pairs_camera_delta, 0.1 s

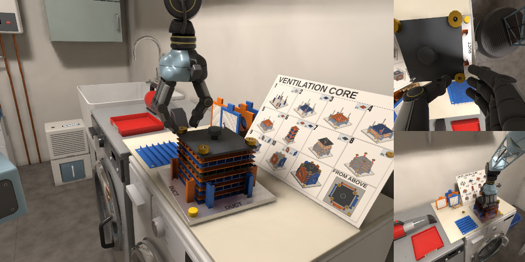R -37 -28 664, -3 93 37, -95 9 -29, 34, tips 0 -30 176, 30 27 178, 0 28 178, -30 27 178. Base. Camera 402, 3 -93 -36

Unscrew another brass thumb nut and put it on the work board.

position x=+1 y=+6 z=+1 rotation rx=-0.3 ry=-0.1 rz=+0.4 grip=-10 thumb thumb_x=+0 thumb_y=+5 thumb_z=+0 index index_x=+0 index_y=-7 index_z=+0 middle middle_x=+0 middle_y=-7 middle_z=+0 ring ring_x=+0 ring_y=-5 ring_z=+0 | base forward=+0 left=+0 turn_left=+0.0
